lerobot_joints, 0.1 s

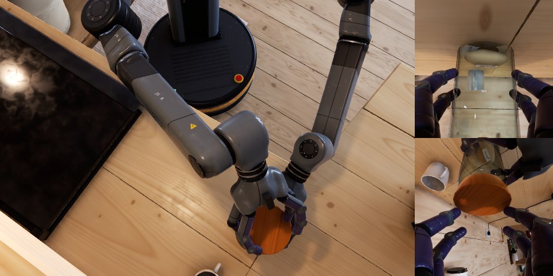R joints 94 9 -69 37 -115 64 103, 947 -1 258, 66 17 -73, -25 97 0, 82, tips 22 -53 176, 22 48 176, -22 49 176, -22 -46 176. L joints 89 24 -118 54 -11 18 20, 934 -4 68, 61 -61 -50, 71 70 0, 103, tips 22 63 176, 22 -59 176, -22 -58 176, -22 64 176. Torso joints 598. Camera 945 -141 1101, -27 5 -96, 20 98 -1
{"right_j1.pos": 93.5, "right_j2.pos": 9.5, "right_j3.pos": -68.7, "right_j4.pos": 37.5, "right_j5.pos": -114.6, "right_j6.pos": 64.0, "right_j7.pos": 102.8, "right_grip.pos": 54, "right_thumb_x.pos": 21.8, "right_thumb_y.pos": -53.4, "right_thumb_z.pos": 175.8, "right_index_x.pos": 22.1, "right_index_y.pos": 47.8, "right_index_z.pos": 176.2, "right_middle_x.pos": -22.1, "right_middle_y.pos": 48.6, "right_middle_z.pos": 176.3, "right_ring_x.pos": -22.1, "right_ring_y.pos": -46.5, "right_ring_z.pos": 176.1, "left_j1.pos": 89.4, "left_j2.pos": 23.7, "left_j3.pos": -118.2, "left_j4.pos": 54.3, "left_j5.pos": -10.9, "left_j6.pos": 17.7, "left_j7.pos": 19.7, "left_grip.pos": 68, "left_thumb_x.pos": 22.1, "left_thumb_y.pos": 62.6, "left_thumb_z.pos": 176.2, "left_index_x.pos": 22.1, "left_index_y.pos": -59.2, "left_index_z.pos": 175.8, "left_middle_x.pos": -22.1, "left_middle_y.pos": -58.1, "left_middle_z.pos": 175.9, "left_ring_x.pos": -22.1, "left_ring_y.pos": 63.9, "left_ring_z.pos": 176.0, "t1.pos": 597.6}

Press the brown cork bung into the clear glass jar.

{"right_j1.pos": 93.3, "right_j2.pos": 9.7, "right_j3.pos": -68.8, "right_j4.pos": 37.8, "right_j5.pos": -114.9, "right_j6.pos": 63.1, "right_j7.pos": 103.0, "right_grip.pos": 52, "right_thumb_x.pos": 21.8, "right_thumb_y.pos": -54.4, "right_thumb_z.pos": 175.8, "right_index_x.pos": 22.1, "right_index_y.pos": 46.8, "right_index_z.pos": 176.2, "right_middle_x.pos": -22.1, "right_middle_y.pos": 47.6, "right_middle_z.pos": 176.3, "right_ring_x.pos": -22.1, "right_ring_y.pos": -45.5, "right_ring_z.pos": 176.1, "left_j1.pos": 89.3, "left_j2.pos": 23.8, "left_j3.pos": -118.0, "left_j4.pos": 54.4, "left_j5.pos": -10.9, "left_j6.pos": 17.7, "left_j7.pos": 19.6, "left_grip.pos": 58, "left_thumb_x.pos": 22.1, "left_thumb_y.pos": 25.0, "left_thumb_z.pos": 172.1, "left_index_x.pos": 22.1, "left_index_y.pos": -7.1, "left_index_z.pos": 165.7, "left_middle_x.pos": -22.1, "left_middle_y.pos": -6.0, "left_middle_z.pos": 164.9, "left_ring_x.pos": -22.1, "left_ring_y.pos": 10.4, "left_ring_z.pos": 167.8, "t1.pos": 597.6}
